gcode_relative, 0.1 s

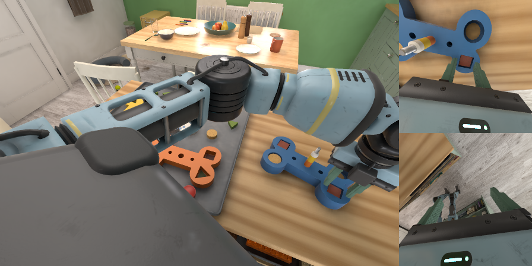R 383 -360 230, 1 0 -100, 0 -100 0, 110. L 549 -24 57, 0 -1 -100, 11 -99 1, 39. Base. Head 46 46. Camera 156 58 465, 49 50 -72, 72 -70 0

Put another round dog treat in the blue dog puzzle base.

T2 G91 G1 X0.5 Y1.7 Z18.0 A0.1 B0.2 C0.0 S38.5
